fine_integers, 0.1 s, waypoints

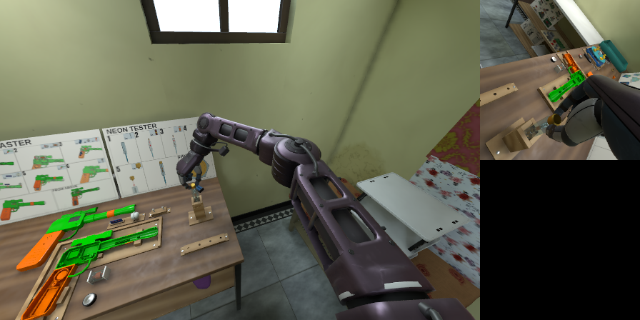R 525 76 177, 0 0 -100, -48 88 0, 6, tips 12 26 104, 13 53 105, 5 36 62, -8 34 55, -18 33 50. Base. Camera 137 -15 559, 79 -13 -61, -16 -99 0
52523,7631,17745,-7736,30427,-37,576,1235,2631,10448,1273,5297,10530,540,3637,6226,-830,3427,5500,-1826,3313,5009,0,0,0

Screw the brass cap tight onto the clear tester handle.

52560,7421,17698,2558,31284,-86,0,1434,4129,9908,1527,3851,10002,539,3637,5926,-834,3438,5358,-1726,3314,4859,42,-34,0
